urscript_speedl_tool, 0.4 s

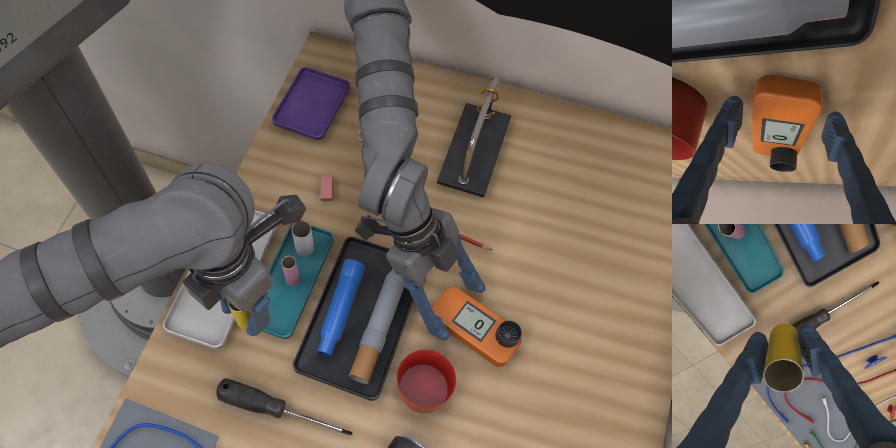R -145 816 305, 0 100 0, 75 -1 -66, 28. L 140 979 371, 39 87 -31, 63 0 77, 78. Camera 1014, -3 89 46, 100 4 0

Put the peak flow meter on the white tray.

speedl(in_tool([0.000, 0.000, 0.000, 0.00, 0.00, 0.00]), a=5) # right
rq_move(209) # right
speedl(in_tool([0.002, -0.001, 0.014, 0.00, 0.00, 0.00]), a=5) # left
rq_move(95) # left
